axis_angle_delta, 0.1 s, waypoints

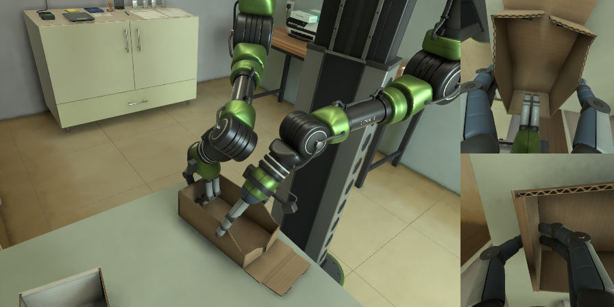R 401 -106 33, 0 -10 -100, 5 99 -10, 6, tips 0 -14 142, 12 9 143, -12 9 143. L 408 33 73, 0 -32 -95, 100 1 -1, 123, tips 0 71 146, 12 -68 148, -12 -70 148. Base. Camera 861 320 592, -67 -49 -56, -64 76 9

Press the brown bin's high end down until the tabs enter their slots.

right position: 0.0 -0.2 0.1; rotation: 0.96 0.28 -0.03 0.5; gripper: 0.8; thumb: 0.0 -0.1 0.1; index: 0.0 0.2 0.1; middle: 0.0 0.3 0.1
left position: 0.0 0.0 -0.1; rotation: -0.42 0.91 -0.07 0.3; gripper: 10.8; thumb: 0.0 -1.5 0.4; index: 0.0 1.0 0.3; middle: 0.0 1.0 0.3
base: 0.0 0.0 0.0
